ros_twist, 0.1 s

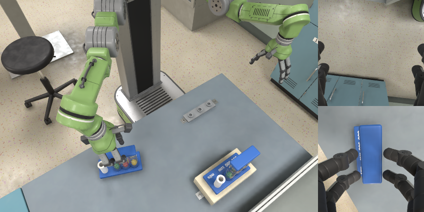R 540 -487 160, 9 19 -98, 91 -42 0, 34, tips 19 -25 145, 18 25 146, -18 26 146, -18 -24 145. L 574 239 97, 3 -2 -100, -100 -7 -3, 126, tips 18 74 147, 18 -74 147, -18 -74 147, -18 74 147. Camera 863 -557 867, -45 33 -83, 59 81 0

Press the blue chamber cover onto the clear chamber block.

right_twist: {linear: {x: -0.041, y: -0.042, z: 0.063}, angular: {x: 0.09, y: -0.11, z: -0.68}}
right_gripper: {position: 0.047}
right_thumb: {thumb_x: 0.000, thumb_y: -0.019, thumb_z: 0.001}
right_index: {index_x: 0.000, index_y: 0.021, index_z: 0.005}
right_middle: {middle_x: 0.000, middle_y: 0.016, middle_z: 0.005}
right_ring: {ring_x: 0.000, ring_y: -0.019, ring_z: 0.005}
left_twist: {linear: {x: 0.000, y: 0.000, z: 0.000}, angular: {x: 0.00, y: 0.00, z: 0.00}}
left_gripper: {position: 0.126}
left_thumb: {thumb_x: 0.000, thumb_y: 0.000, thumb_z: 0.000}
left_index: {index_x: 0.000, index_y: 0.000, index_z: 0.000}
left_middle: {middle_x: 0.000, middle_y: 0.000, middle_z: 0.000}
left_ring: {ring_x: 0.000, ring_y: 0.000, ring_z: 0.000}
